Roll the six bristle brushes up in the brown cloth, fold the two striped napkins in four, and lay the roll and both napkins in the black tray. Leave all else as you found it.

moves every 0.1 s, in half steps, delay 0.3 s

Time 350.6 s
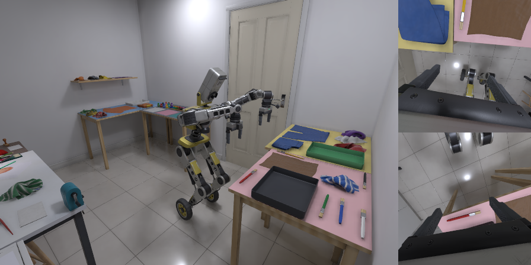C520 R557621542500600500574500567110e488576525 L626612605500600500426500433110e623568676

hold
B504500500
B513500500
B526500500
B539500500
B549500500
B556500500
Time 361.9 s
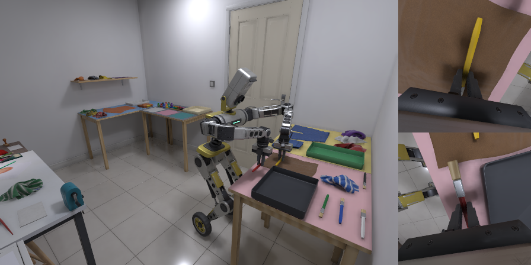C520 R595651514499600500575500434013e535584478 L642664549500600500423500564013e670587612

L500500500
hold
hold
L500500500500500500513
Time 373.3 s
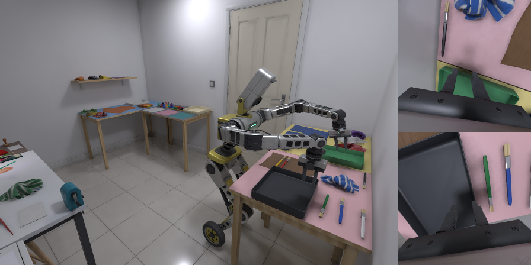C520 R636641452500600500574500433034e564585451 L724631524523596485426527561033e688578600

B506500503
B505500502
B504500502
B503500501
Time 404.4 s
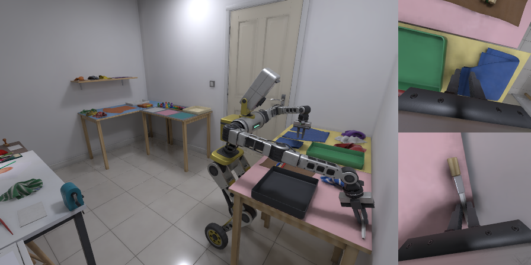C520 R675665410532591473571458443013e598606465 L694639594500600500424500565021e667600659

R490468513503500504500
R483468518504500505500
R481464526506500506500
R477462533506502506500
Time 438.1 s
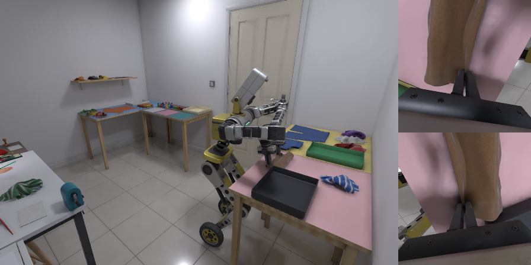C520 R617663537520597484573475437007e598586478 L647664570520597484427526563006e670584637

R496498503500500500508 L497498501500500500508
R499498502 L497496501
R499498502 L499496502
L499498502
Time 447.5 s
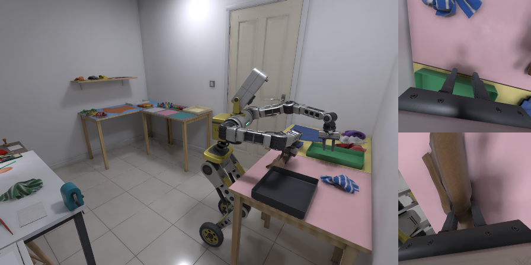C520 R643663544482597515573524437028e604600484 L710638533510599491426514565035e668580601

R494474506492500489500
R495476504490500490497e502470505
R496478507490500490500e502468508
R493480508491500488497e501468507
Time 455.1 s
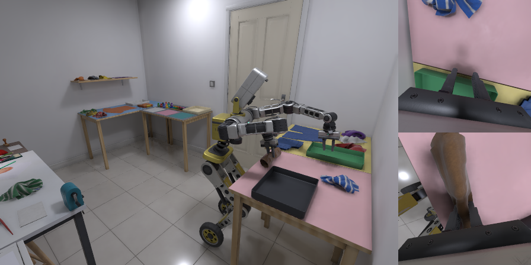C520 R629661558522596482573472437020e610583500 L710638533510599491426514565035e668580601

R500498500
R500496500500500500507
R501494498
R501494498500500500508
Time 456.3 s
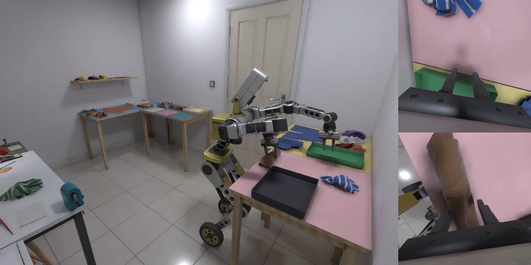C520 R629659558521596483573473437058e609582499 L710638533510599491426514565035e668580601

R498486503503500504500
R493474508503500506500
R493470505506500506500
R494472503506500506503
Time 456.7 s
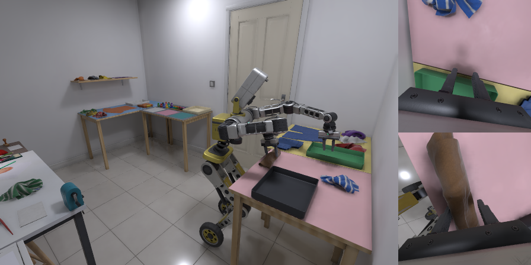C520 R629659558520596483573474437058e609582499 L710638533510599491426514565035e668580601

R496472503503500506500
R499470502503500506497
R500472496505500507500
R504472489507500508497
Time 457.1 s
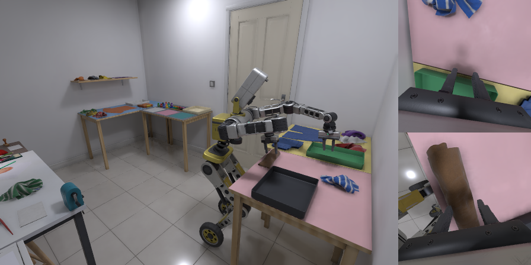C520 R628652559516598487574480436061e608580497 L710638533510599491426514565035e668580601

R512472479507500508500
R518474471507500508497
R522474464507500508500
R523476463508500507500
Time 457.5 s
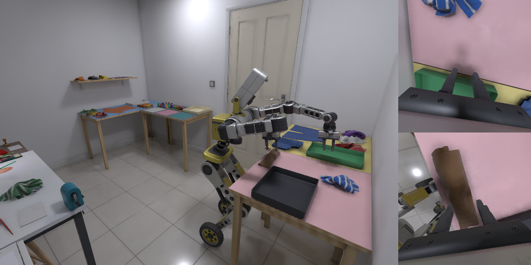C520 R628645557510599491575487435055e605579492 L710638533510599491426514565035e668580601

R514486476504500505500
hold
hold
hold
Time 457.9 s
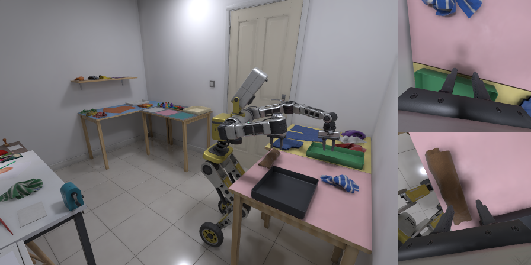C520 R633640550505600497576494435052e602579485 L710638533510599491426514565035e668580601

hold
R526498471497500496497
R549496442496500495500
R555496430494500494497
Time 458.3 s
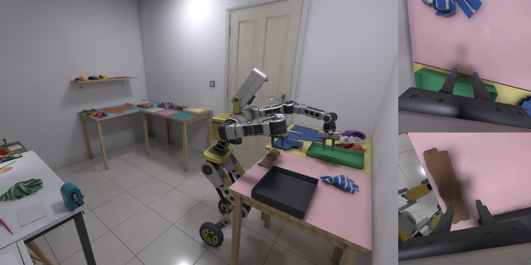C520 R633640549504600496576495435052e602579486 L710638533510599491426514565035e668580601

R555498430495500493497
R554498432495500493497
R554496432494500494497
R554496432494500494497e490496490
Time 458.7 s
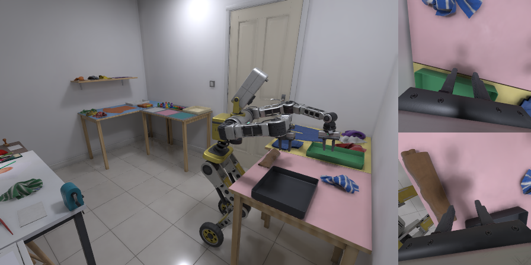C520 R645639536509599493575489435046e598580480 L710638533510599491426514565035e668580601

R554496432495500493497
R554496432495500493497
R554498432495500493497
R554498432495500493500
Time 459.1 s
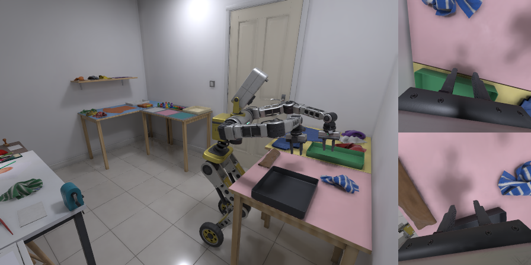C520 R657638520513599489575483436040e596580478 L710638533510599491426514565035e668580601

R554496432494500494497
R556494433494500494500
R550496439495500493500
R531498462
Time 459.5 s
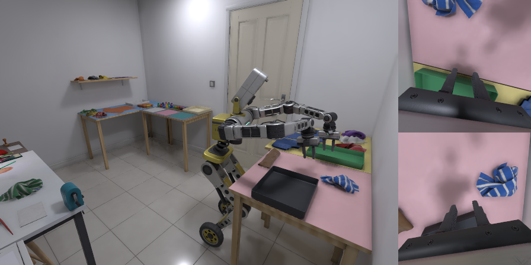C520 R669638505517597485574477436034e596582477 L710638533510599491426514565035e668580601

hold
hold
hold
R476500486501498503500 L490504494501484503500
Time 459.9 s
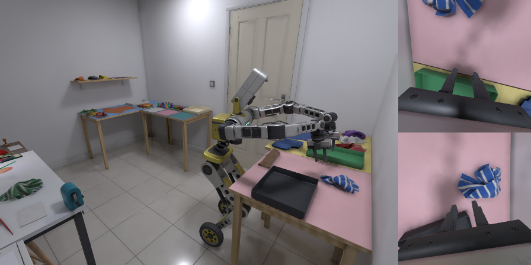C520 R676637496520597483573474437034e598583478 L710638533510599491426514565035e668580601

R448500473502496505500 L479508488500468504500
R439500470504496505500 L475508484500462504500
R441500474504494505500 L477508485500462504500
R444500473503494506500 L477510485499464506500
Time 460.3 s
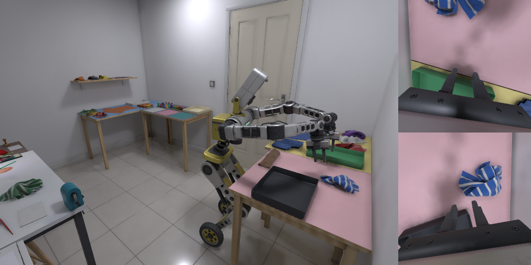C520 R670637493519597484575475438034e593583474 L708639532510599492418512556035e668580600

R444500473503494506500 L477510485499464506497
R447500477503494506500 L477508485500462504500e493494484
R447500479503496506500 L478508483500462504500
R449500480503496506500 L479508481499464506500
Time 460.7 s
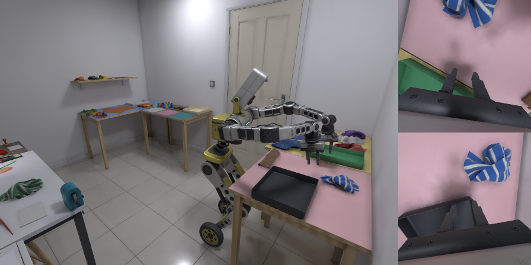C520 R658637488516598488578480441034e583583465 L702640529508600494405509530033e667581597

R452502480503494506500 L478512483499464506500
R455502482503496506500 L478510483500464504500
R456500484503496506500e463496484 L477510480501464503500
R455500486504496505500 L479510481501464503500
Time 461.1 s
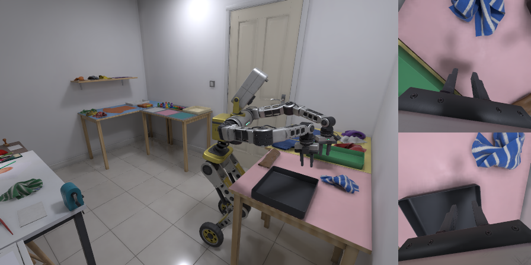C520 R646637483512599491581485444034e573583459 L698643525505600495400505502032e666581593

R457500487503498504500 L479510481499466502500
R457500487503498504500 L479512481501466503500
R458500488504496505500 L479512481501464503500e489498475
R461500487503496506500 L480510479501464503500
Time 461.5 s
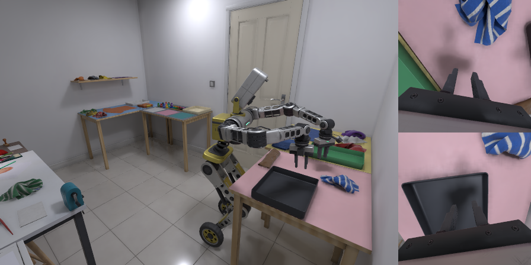C520 R636637480509599493583489445034e565583456 L692645520504600497403503475032e664581589

R460500489502498505500 L480510479501466503500
R461500492503496504500 L478512478501466503500
R464500491504496505500 L478512478501466503500
R465500492504498505500 L479512477499464502500
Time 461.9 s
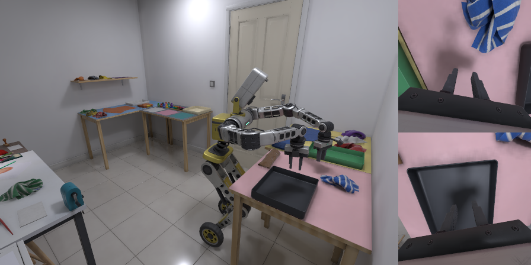C520 R627637477505600496585493447034e557584453 L688647516503600498414501450032e662582584

R466502495503498504500 L481512478499464502500
R467500497503496504500 L479512477501466503500
R470500497504496505500 L481510478501468503500
R483500497 L487506486499480502500
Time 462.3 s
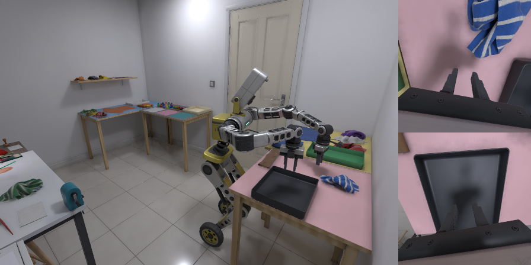C520 R619638476503600498586497449034e550586452 L683650511501600499430500428032e659584579

L496502495500494500500
R499500502499500502500
hold
B501500500
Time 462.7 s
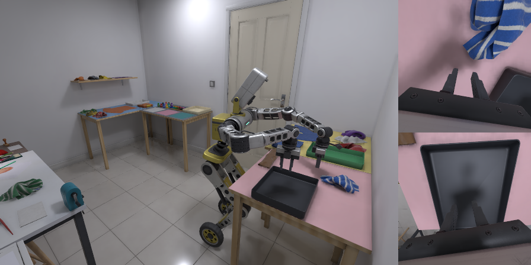C520 R615637475501600500587499451034e547586451 L680651508500600500443500418032e657586576

B510500500
B523500500
B533500499
B533500499
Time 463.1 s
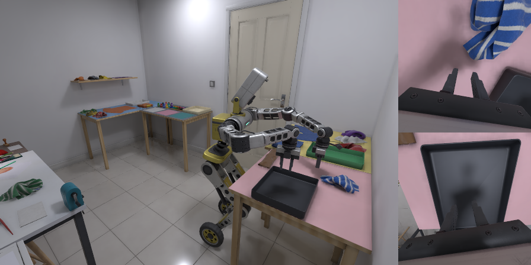C520 R616637475500600500587499451034e548586450 L681651507501600500442500418032e658586575

B521500500
hold
hold
hold
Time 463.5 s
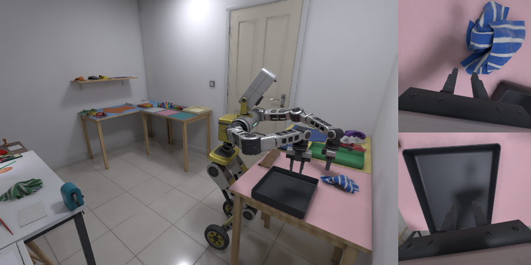C520 R628638468500600500587500450034e559586444 L693652500500600500442500418032e669586568

hold
hold
hold
L502522501500496500500
